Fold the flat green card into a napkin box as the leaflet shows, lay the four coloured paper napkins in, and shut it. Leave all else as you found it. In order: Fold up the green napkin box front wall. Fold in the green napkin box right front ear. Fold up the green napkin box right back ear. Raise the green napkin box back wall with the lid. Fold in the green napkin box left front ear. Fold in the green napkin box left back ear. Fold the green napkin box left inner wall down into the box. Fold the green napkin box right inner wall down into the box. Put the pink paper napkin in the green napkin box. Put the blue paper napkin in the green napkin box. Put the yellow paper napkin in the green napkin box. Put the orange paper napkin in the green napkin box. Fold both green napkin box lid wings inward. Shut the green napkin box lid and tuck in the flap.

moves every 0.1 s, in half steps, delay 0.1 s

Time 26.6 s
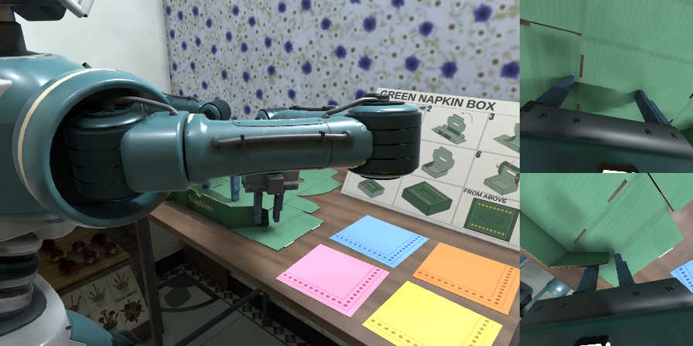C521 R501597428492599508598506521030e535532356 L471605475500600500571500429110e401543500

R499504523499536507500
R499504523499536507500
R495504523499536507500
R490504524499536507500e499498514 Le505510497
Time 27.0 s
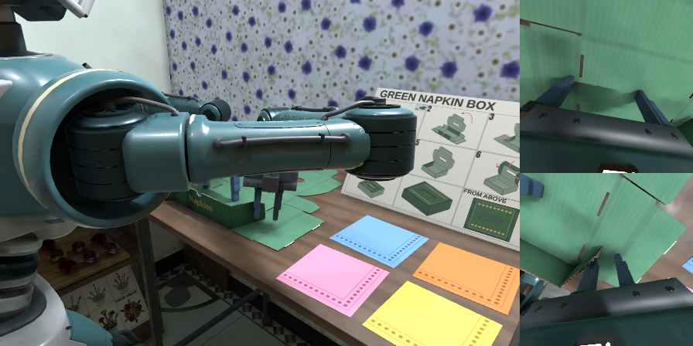C521 R501597433490599510599511494029e535533359 L471605475500600500571500429110e401544501

R483506523499536507500e498498517
R477506524499536507500e497502520
R475506525499536507500e496504522
R474506523498536508500
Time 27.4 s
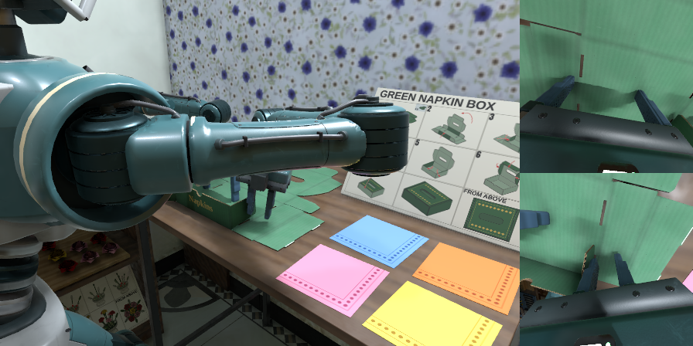C521 R497598437488599512594515471029e534533363 L471605475500600500571500429110e401544501

R471506518497536506500
R465506512496536505500
R455508506496532505500
R448508501496528505500
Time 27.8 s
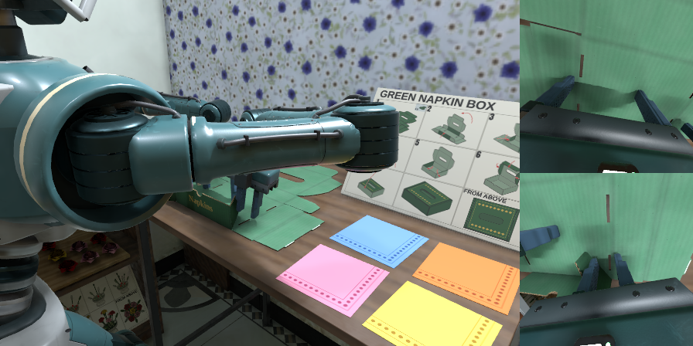C521 R489599440487598513581518444029e533534368 L471605475500600500571500429110e401544501

R445506496496522502500
R451506493496516500500
R469504494
hold
